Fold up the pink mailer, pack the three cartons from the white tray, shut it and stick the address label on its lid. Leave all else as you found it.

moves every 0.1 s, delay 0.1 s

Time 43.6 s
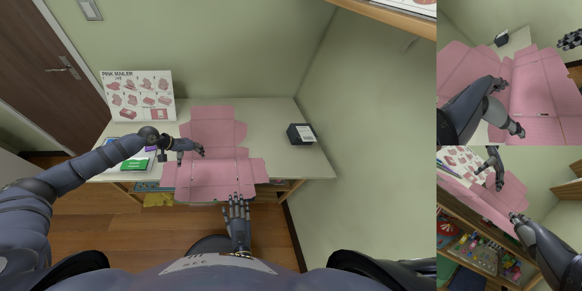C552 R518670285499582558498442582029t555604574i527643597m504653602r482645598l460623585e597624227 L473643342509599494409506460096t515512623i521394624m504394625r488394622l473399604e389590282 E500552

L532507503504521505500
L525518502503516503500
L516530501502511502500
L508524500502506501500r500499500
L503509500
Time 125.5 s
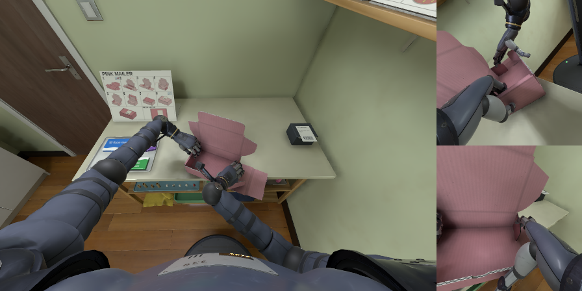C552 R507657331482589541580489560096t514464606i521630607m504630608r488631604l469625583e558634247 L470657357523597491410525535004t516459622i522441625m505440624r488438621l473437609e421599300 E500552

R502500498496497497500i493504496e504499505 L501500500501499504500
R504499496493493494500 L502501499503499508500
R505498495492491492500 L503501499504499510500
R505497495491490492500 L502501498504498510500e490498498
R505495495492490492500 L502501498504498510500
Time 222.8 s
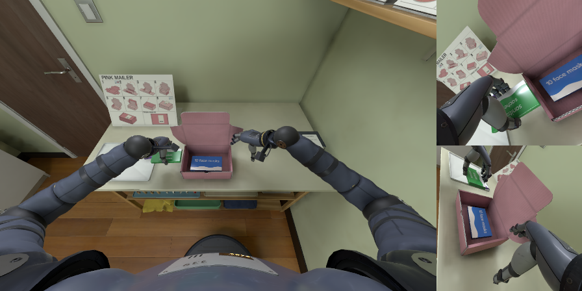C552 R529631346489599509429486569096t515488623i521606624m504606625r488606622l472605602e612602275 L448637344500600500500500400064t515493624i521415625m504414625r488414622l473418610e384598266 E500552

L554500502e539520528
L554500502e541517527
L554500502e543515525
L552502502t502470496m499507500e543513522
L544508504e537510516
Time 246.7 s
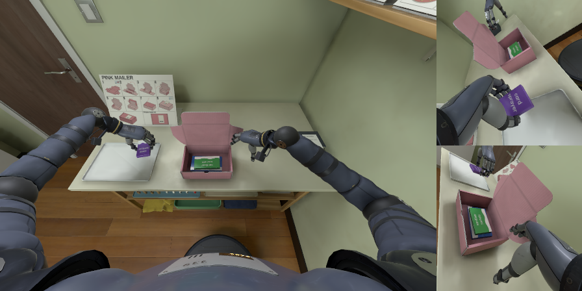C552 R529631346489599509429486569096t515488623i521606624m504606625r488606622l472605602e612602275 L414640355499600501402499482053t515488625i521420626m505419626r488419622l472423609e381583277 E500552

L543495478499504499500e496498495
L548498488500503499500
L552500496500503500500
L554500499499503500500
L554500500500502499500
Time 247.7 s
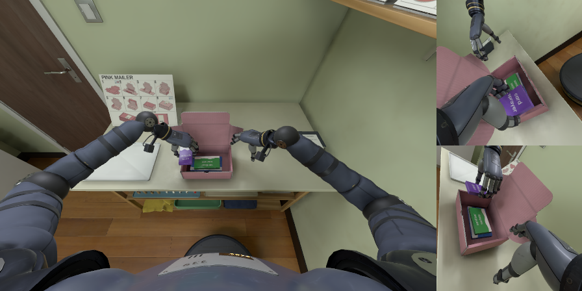C552 R529631346489599509429486569096t515488623i521606624m504606625r488606622l472605602e612602275 L468638344500600499400500493053t515488625i521420626m505419626r488419622l472423609e393591287 E500552

L545505502501502499500
L530517505
L514529508500501500500
L504532507
L500528505
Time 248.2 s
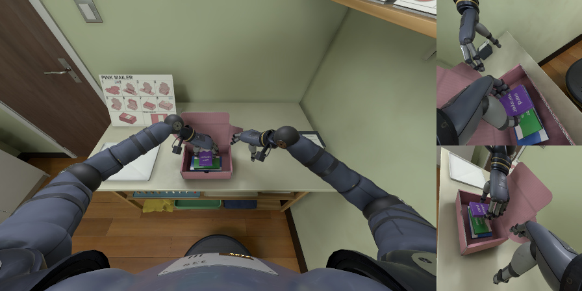C552 R529631346489599509429486569096t515488623i521606624m504606625r488606622l472605602e612602275 L488645347500600500400500496053t515488625i521420626m505419626r488419622l472423609e407596295 E500552

L500522502
L500516500
L500509499
hold
hold
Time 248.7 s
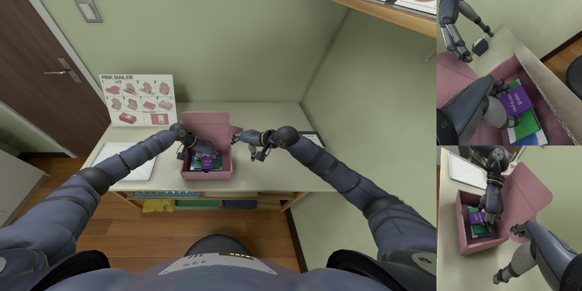C552 R529631346489599509429486569096t515488623i521606624m504606625r488606622l472605602e612602275 L488656348500600500400500496053t515488625i521420626m505420626r488419622l472423609e410600294 E500552

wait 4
Lt500480497i500511498m500506498r500503500
Lt500495500i500503500m500502500r500501500
Lt500501500i500499500m500499500r500499500l500499500
Lt500502500i500497500m500497500r500497500l500497500
Lt500502500i500496500m500496500r500496500l500496500
L500501500t500504500i500494500m500494500r500494500l500493500
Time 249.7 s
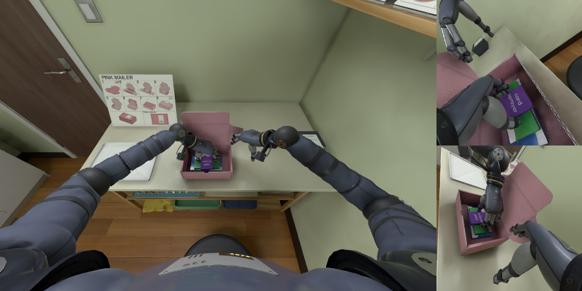C552 R529631346489599509429486569096t515488623i521606624m504606625r488606622l472605602e612602275 L488656348500600500400500496058t515491625i521418626m504418625r488418622l472422609e410600294 E500552

Lt500506500i500491500m500491500r500493500l500487499
L500501500t500504500i500491500m500491500l500490499
Li500493499m500493500
Lt500499500i500499500
Li500503500m499496501
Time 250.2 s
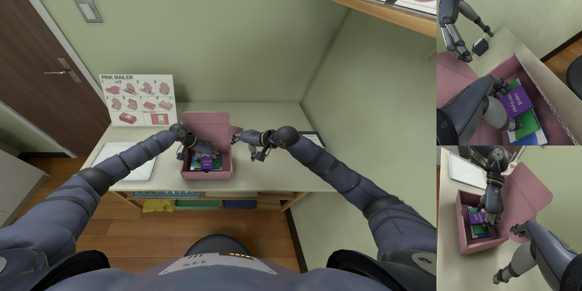C552 R529631346489599509429486569096t515488623i521606624m504606625r488606622l472605602e612602275 L488656348500600500400500496073t515497625i521408625m504409625r487410622l472409608e410600294 E500552

Lt500499500i500502501m499499501
L500496499t500493500i500504500m500503500
L500484498t501486500i500507500m500505500
L501470496t501483499i500509500m500507500
L500463490t500507500i500498500m500499500e487485502
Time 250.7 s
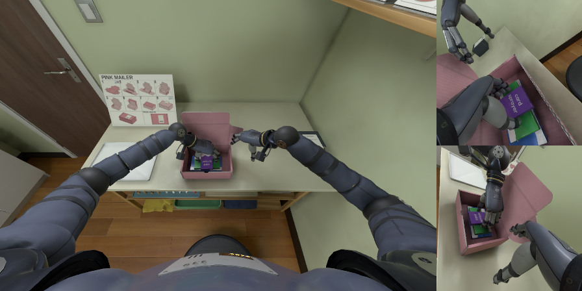C552 R529631346489599509429486569096t515488623i521606624m504606625r488606622l472605602e612602275 L488653347500600500400500496063t515489625i521413626m504411625r487410622l472408608e409599293 E500552

L499467487m500498500e486486501
L500482491t499512500m500497500
hold
L500500501
hold
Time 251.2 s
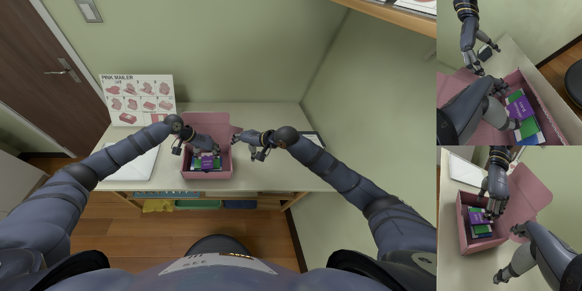C552 R529631346489599509429486569096t515488623i521606624m504606625r488606622l472605602e612602275 L488640343500600500400500496069t515495625i521411626m504411625r487410622l472408608e404594294 E500552

hold
hold
L500499500
L500499500
hold
hold
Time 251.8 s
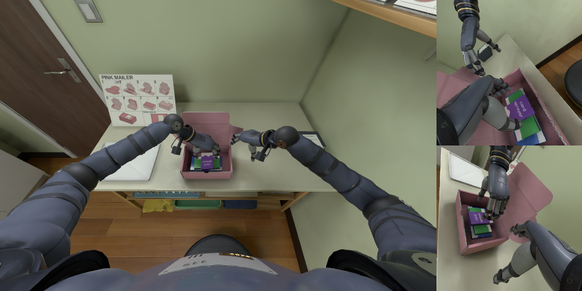C552 R529631346489599509429486569096t515488623i521606624m504606625r488606622l472605602e612602275 L488640343500600500400500496070t515496625i521411626m504411625r487410622l472408608e404594294 E500552

hold
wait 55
R498501499500496499500t500514502i500488501m500492500r500492500l500494503 L496491499502492498500t500493500i500508500m500508500r500507500l500509501
R495503499499492499500t500518502i500484501m500488500r500488500l501491505 L492482499503485497500t500489500i500511500m500511500r500511500
R493503499499490499500t500515501i500487500m500488500r500489500 L490479498503482496500t500498500i500501500m500501500r500506500l500504501
R494503499499490498500t500511500i500489500m500488500r500489500l500494503 L490479498503482496500t501488499i500505500m500503500r500505500l500503500
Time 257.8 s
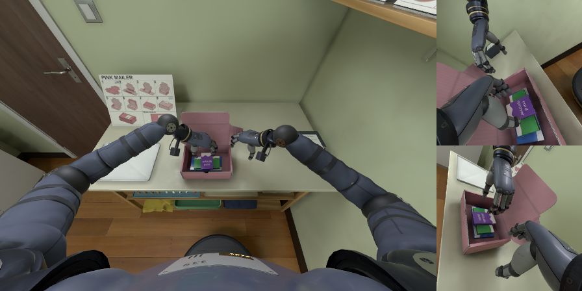C552 R527632346490599508423487563077t515502625i521591625m504597625r488597622l472598606e611602276 L486635343502600503402503482054t515488625i521419626m504419625r487418622l472417609e400594292 E500552

R495502498500491498500t500512500i500488500m500488500r500489500l500492503 L491479498503482496500t500497500i500503500m500503500
R495503498500491498500t500513500i500488500m500488500r500489500l500491502 L492479499503482496500
R495503499499491499500t500511500i500488500m500488500r500488500l500489501 L491480498503482497500t500492499i500505499m500504499
R494503499499490499500t500509500i500495500m500488500r500488500l500488500 L490479499504482497500t500501500i500500499m500501500
R494503499499490498500t500502500i500495500m500493500r500489500l500488500 L491480499504482497500i500499500
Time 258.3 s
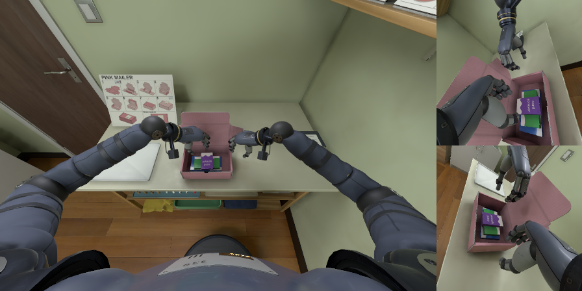C552 R525634345492600505413490548041t515520625i521574625m504577625r488579622l473583609e609600280 L481624343507599511414512450042t515480624i521424625m504422625r487421622l473419609e391592284 E500552

R495503499499491498500t500503500i500496500m500495500r500494500l500495500 L491480498503482496500
R495503498499491498500t500502499i500498500m500499500r500497500l500495500 L491480498503483496500
R494503499500491499500t501512497i500494499m500497499 L492480498503483497500
R494503499500491499500t500504499i500498499m500499499 L491479499503482497500
R495503498499491498500t500509498i500494499m500497499 L491479499503482496500
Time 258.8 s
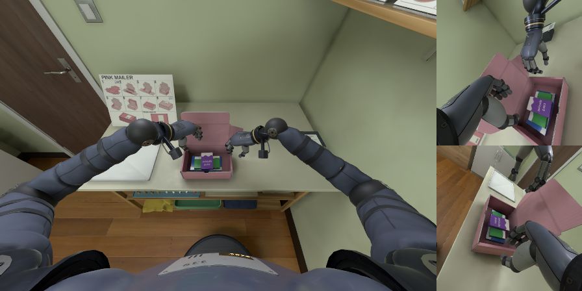C552 R522636344494600503405494532025t516529623i521567625m504570625r488570622l473572609e606600284 L476612342509598520437521425048t515485625i521422625m504422625r487421622l473419609e388592280 E500552

R495502499499491498500t499495502i500502501m500499501 L492480499503482496500
R495503499499491499500i500503501m500500501 L492480499503482497500
R495504499499492499500 L492480498503482497500
R496503499500493499500 L492479499503483497500
R497503499500494499500t500499500 L493481500503484497500
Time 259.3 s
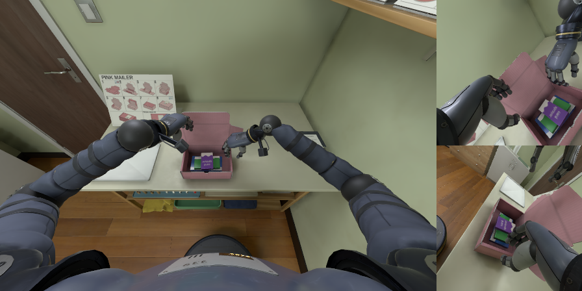C552 R519637343497600501401497516029t515525625i521569625m504569625r488570622l473572609e602599288 L471601342507595529467530410048t515485625i521422625m504422625r487421622l473419609e389594280 E500552

R497504499500494499500 L497482504503485498500
R496507499499493499500 L507483517502487499500
R496511499499493498500 L518485530501490499500
R497513500500495499500 L526487539500492500500
R499514500500498500500 L529490541500494500500e538491533
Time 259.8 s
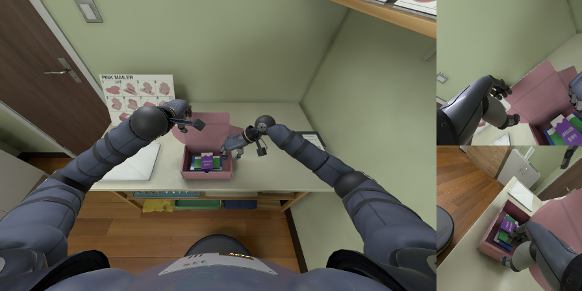C552 R517641343499600500400499503030t515524625i521569625m504569625r488570622l473572609e599600291 L475592352503594534491534406048t515485625i521422625m504422625r487421622l473419609e401595291 E500552

R500517500 L523500534501497500500
R500520499 L513512524501498500500
R499522499 L505523517
R499522500 L501528512
R500514500 L500519506
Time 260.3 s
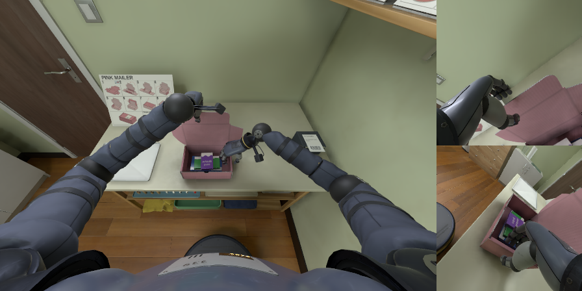C552 R517652343499600499400499503030t515524625i521569625m504569625r488570622l473572609e596603289 L483597367501594534496534406048t515485625i521422625m504422625r487421622l473419609e414594300 E500552

L500507502
R500500499 L500500500
R500500499t500506500i500496500m500496500r500495500l500496500 Lt500495500i500504500m500504500r500505499l500505500
Ri500495500m500495500r500494500l500495500 Li500505500m500505500r500506499
Rt500506500i500495500m500495500r500494500l500495500 Lt500495500i500505500m500505500r500505500l500505500
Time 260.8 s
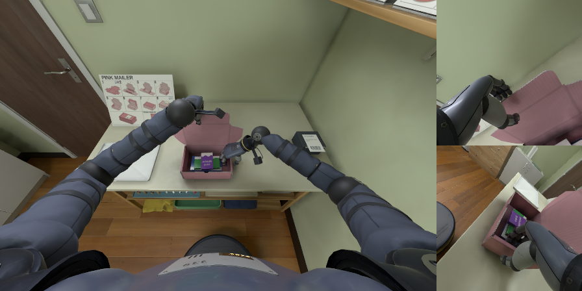C552 R517654343499600500400499503025t515527625i521567626m504567625r488567622l473569609e596604289 L483600368502594534496534406043t515482625i521424625m504424625r487424621l473422609e413596298 E500552

Rt500505500i500495500m500495500r500494500l500495500 Lt500495500i500505500m500505500r500505500l500505500
Rt500505500i500495500m500495500r500494500l500495500 Lt500495500i500505500m500505500r500505500l500505500
Rt500506500i500494500m500495500r500494500l500495500 Lt500495500i500505500m500505500r500505500l500505500
Rt500506500i500494500m500495500r500494500l500495500 Lt500495500i500505500m500505500r500505500l500505500
Rt500500499i500494500m500495500r500494500l500495500 Lt500495500i500505500m500505500r500505500l500505500
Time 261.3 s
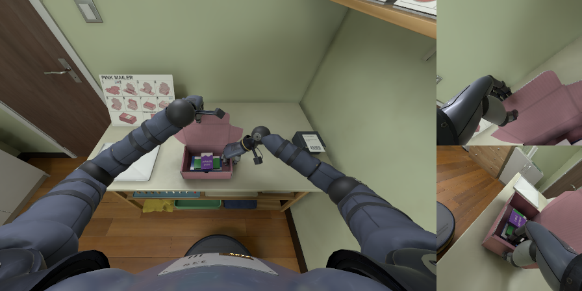C552 R517654343499600500400499503010t515534625i521559626m504559626r488558622l473561609e596604289 L483600368502594534496534406028t515475625i521432625m504432625r488432621l473430609e413596298 E500552

Ri500494500m500494500r500499499l500495500 Lt500495500i500505500m500505500r500505500l500505500
Rt501506498i500498499m500499499r500497499l500493500 Lt500495500i500505500m500505500r500505500l500505500
Rt502518495i500495497m500499498l500495500 Lt500495500i500505500m500505500r500505500l500505500
Rt503528490i499491495m500497497r500497499 Lt500495500i500505500m500505500r500505500l500505500
Rt504533486i499487494m500494497r500495498l501497499 Lt500494500i500505500m500505500r500505500l500505500
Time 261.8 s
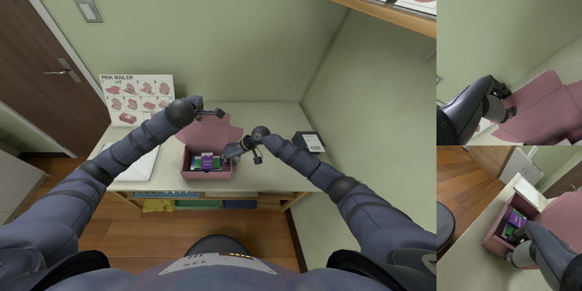C552 R517654343499600500400499502005t515535625i521555625m504556625r487556622l472555610e596604289 L483600368502594534496534406012t515467625i521440626m504440625r488440622l473438609e413596298 E500552

Rt503531487i499485494l501496499 Lt500494500i500506500m500505500r500505500l500505500
Rt503530487r501494498 Lt500494500i500506500m500506500r500505500l500505500
Lt500499500i500506500m500506500r500505500l500500499
Lt501489496i500505498m500502499r500502499l500502500
Lt502477490i499509495m500503497r501503499l500501500
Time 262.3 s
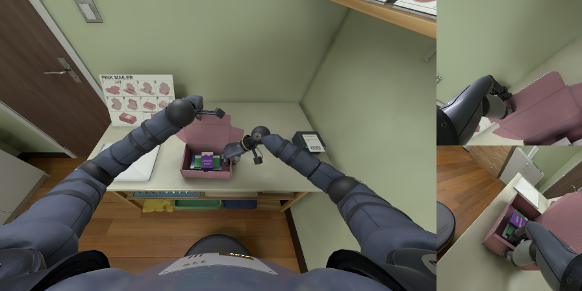C552 R517654343499600500400499502004t515536625i521555625m504556625r487555622l472554610e596604289 L483600368502594534496534406001t515464626i521448626m504448626r487447622l472443609e413596298 E500552

Lt503469485i499512493m501504496r501504498
Lt503472487m501506496l501503499
Li499514494m501507497
Lm500507497
hold
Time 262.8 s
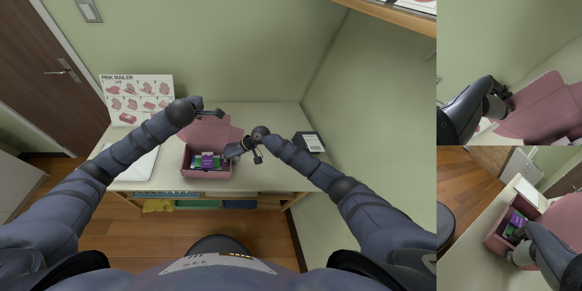C552 R517654343499600500400499502004t515536625i521555625m504555625r487555622l472554610e596604289 L483600368501594534496534406000t516460624i522448625m505447625r488446622l473443609e413596298 E500552

hold
hold
R500502500
R500504500
R500504500t502530487m501495498r501494497l502497499
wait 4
L500499501
hold
hold
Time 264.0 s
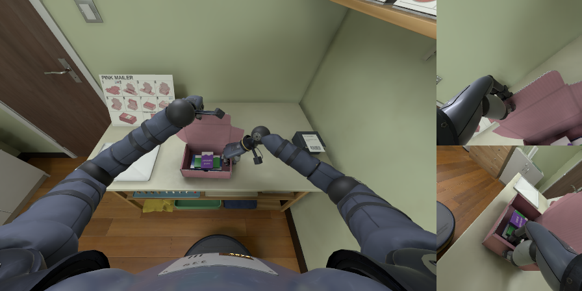C552 R517655343499600500400499502004t515536625i521555625m504555625r488554622l473554610e596604289 L483600368501594534496534406000t516460624i523448625m504447625r488446622l473443609e413596298 E500552

L500501495508500500500
L499503488515500500500r501505497l502503499
L499504485517499499500
L500505486518499498500
L501506486518500499500e489513479
